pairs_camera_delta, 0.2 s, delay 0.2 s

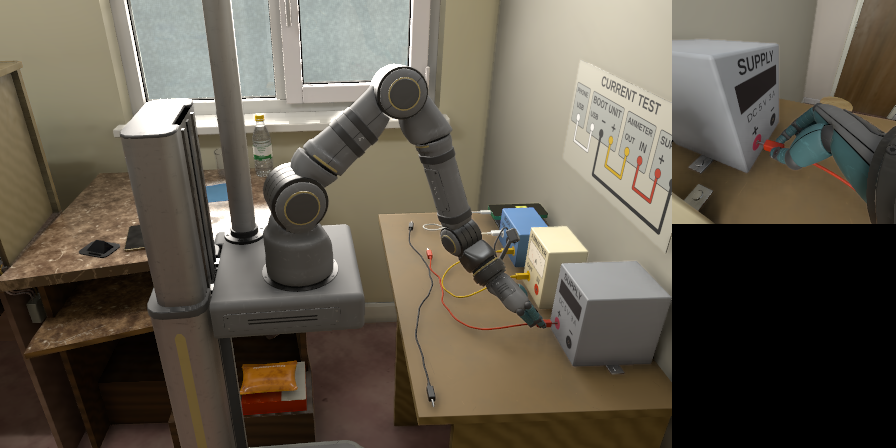R 387 184 1030, 70 63 32, 0 45 -89, 0, tips 12 31 103, 13 49 104, 5 37 54. Base. Camera 693, -3 -88 -47

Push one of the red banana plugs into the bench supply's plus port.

position x=+7 y=+1 z=+1 rotation rx=+0.0 ry=+0.3 rz=-0.5 thumb thumb_x=+3 thumb_y=+20 thumb_z=-8 index index_x=+4 index_y=-19 index_z=-8 middle middle_x=+0 middle_y=+0 middle_z=+1 | base forward=+0 left=+0 turn_left=+0.0
